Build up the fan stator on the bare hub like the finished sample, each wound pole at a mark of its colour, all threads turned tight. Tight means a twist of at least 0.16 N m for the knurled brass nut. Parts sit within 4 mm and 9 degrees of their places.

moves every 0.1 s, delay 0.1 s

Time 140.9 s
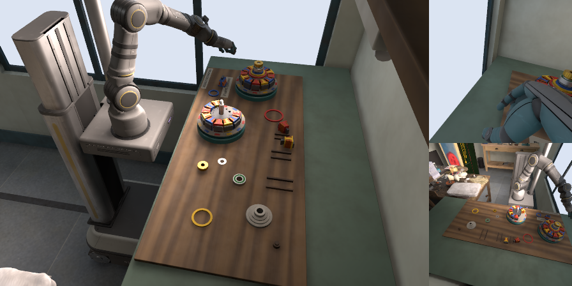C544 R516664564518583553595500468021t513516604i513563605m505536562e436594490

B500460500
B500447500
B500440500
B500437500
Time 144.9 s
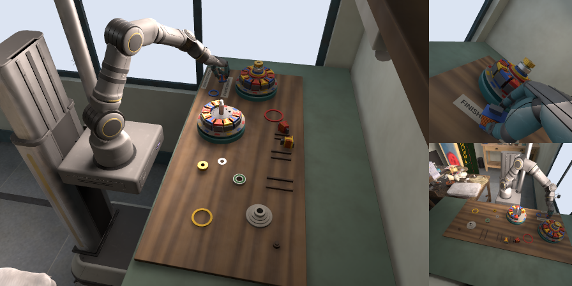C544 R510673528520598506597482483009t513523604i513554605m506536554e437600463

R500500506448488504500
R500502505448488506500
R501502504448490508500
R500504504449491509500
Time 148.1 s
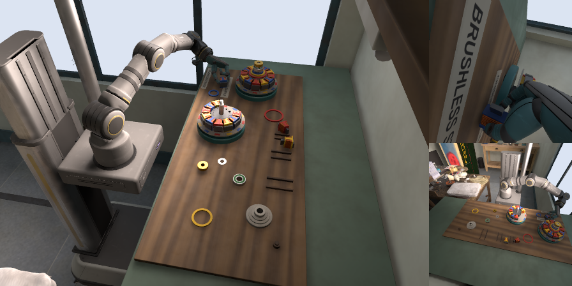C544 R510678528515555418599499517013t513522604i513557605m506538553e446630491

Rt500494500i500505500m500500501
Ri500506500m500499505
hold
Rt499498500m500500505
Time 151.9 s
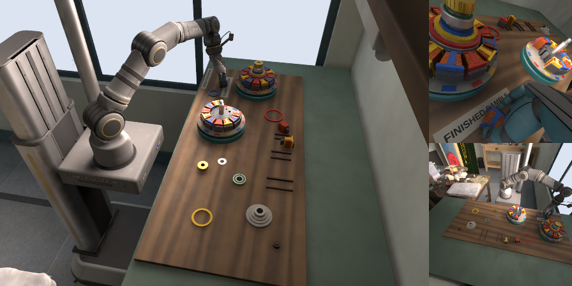C544 R510675526513595528515526405019t513517604i513561606m506536562e451615475

Rt500512498i501488497m500500497
Rt501517496i502485496
Rm500500497
R500499499t501517496i502485496m500500497
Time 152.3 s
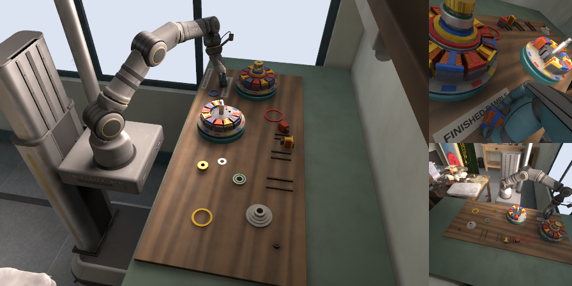C544 R510675526513595528515526405017t513518604i513559605m506536559e451615475

R500488498t501516496
R501476494499497499500m500500497
R504469478496486498500
R506471458492473498500
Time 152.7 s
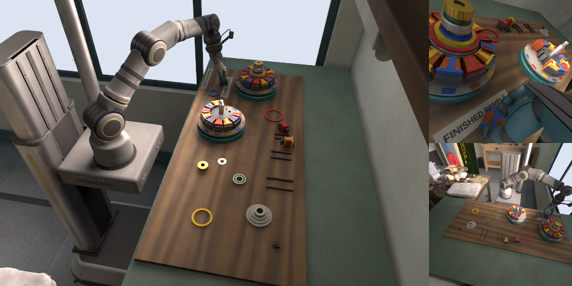C544 R510672526513595528517526405017t513519604i514559605m506536556e451614475

R508477442490461498500m500500498
R509482435489454498500
R509486438490451499500
R508488444490450500500m500501499
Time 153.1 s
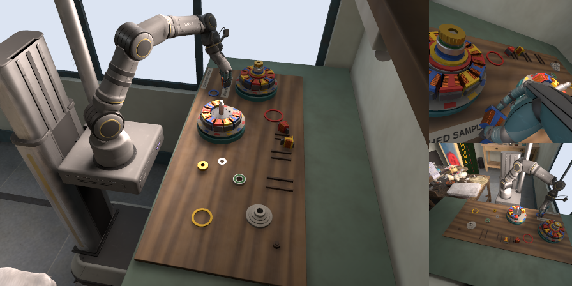C544 R512664509505597522554516417017t513519604i514559605m506536554e444603463

R506490453492449501500
R506491460493449502500
R505492465495449503500
R506493468496449504500
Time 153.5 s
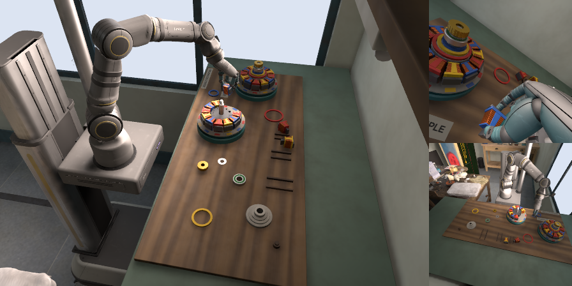C544 R514662494494599513590511457017t513519604i514559605m506537553e433595450

R505493470498449505500
R506493471499450506500
R506493471500450507500
R506493471502450507500
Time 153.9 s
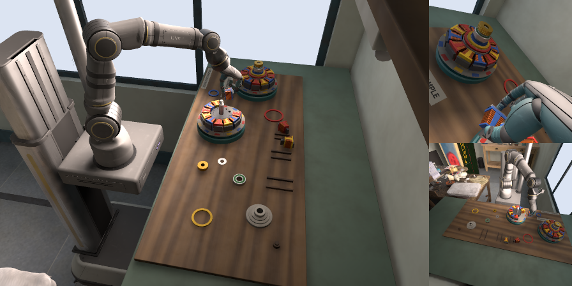C544 R515660484483598504598517510017t513519604i514559605m506537553e428593445

R506494472503449509500
R505494473505451510500
R505498478504460509500
R503501483504470507500
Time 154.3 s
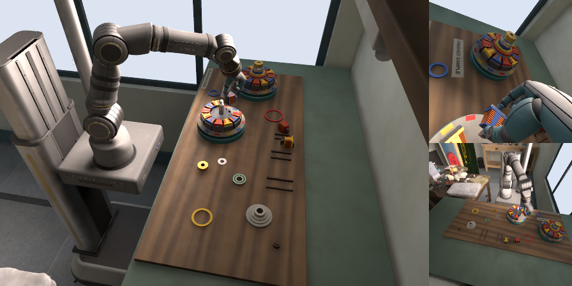C544 R516658475473596495577525559017t513519604i514559605m506537553e434594442

R502503490t503516496
hold
hold
R500499499500499500500
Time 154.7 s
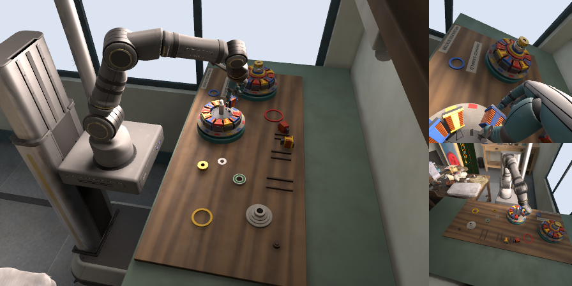C544 R517659472470595492563526573017t514519604i514559605m506537553e441597440

hold
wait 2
R500500499499499500500
R500501499497498499500
R500503498496497498500
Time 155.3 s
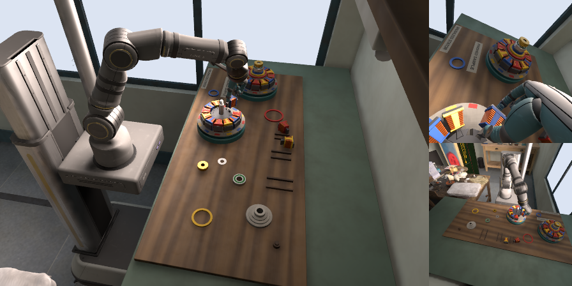C544 R517658472470595492562526574017t514519604i514559605m506537553e441597440

R500505499
R500506499
R500507499
R500507499
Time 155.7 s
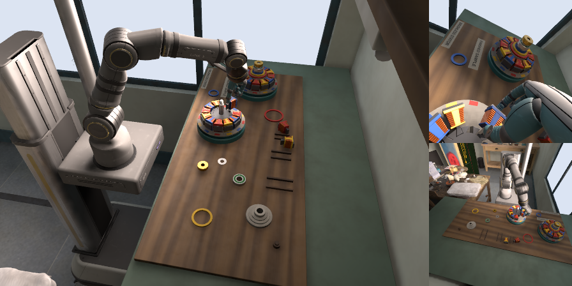C544 R517660471472595487561528574017t514519604i514559605m506537553e441597440

R500507499
R500507499
R500507499
R500507499
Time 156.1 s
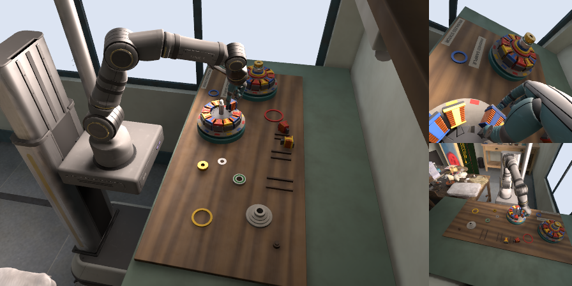C544 R517662471472595487561528574017t514519604i514559605m506537553e441597440

R500507499
R500506499
hold
hold
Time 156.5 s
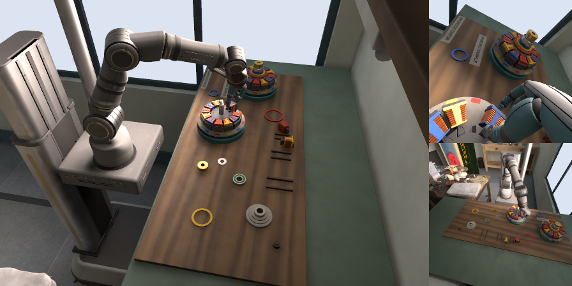C544 R517665471472595487561528574017t514519604i514559605m506537553e441597440

hold
hold
R500500499t500508499i500493499
Rt501500500i500499500
Rt500499500i500501500
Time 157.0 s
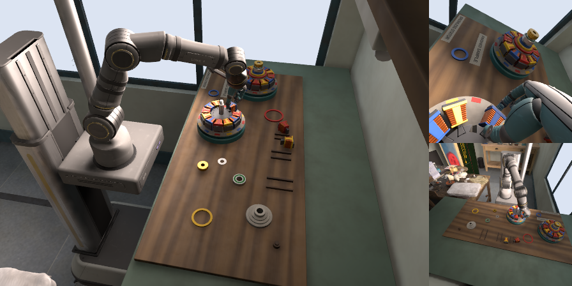C544 R517665471472595487561528574017t514519604i513559605m506537553e442597440

R500498499t500498500i501501500
R501486499500501500500t500498500i501502500
R505473496500503500500t500501500i500499500
R521468484501513498500t500497500i500502500
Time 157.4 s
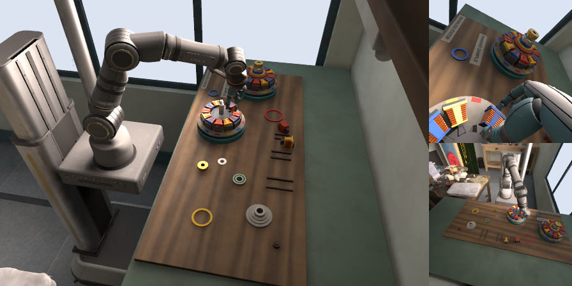C544 R517665471472595487561528574021t514516604i514562605m506537553e441597440

R540473470502524497500t499497500i499503500m500499504
R557489456502534497500i499504500m500499506
R567504449502540497500m500499506
R571514446502543498500m500500505
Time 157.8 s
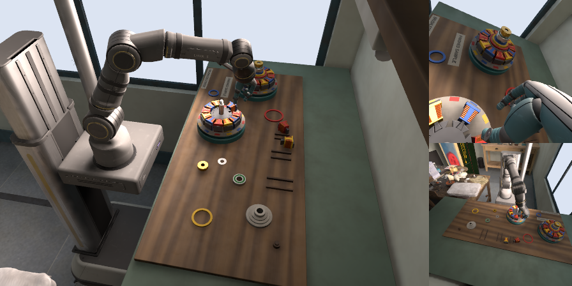C544 R527656465473596494575525561024t514514604i513564605m506536556e444598439

R572518445503544499500
R571519446503543501500m500500502
R566519450503540502500
R552519461502531502500
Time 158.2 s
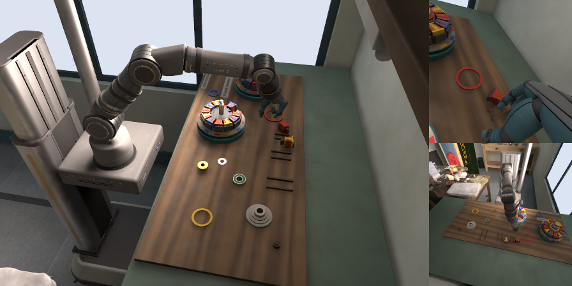C544 R549660448474596510595524521025t513513604i513565605m506536561e459608436

R535518473501522501500m500500501
R519513486
R508507493500506500500
hold
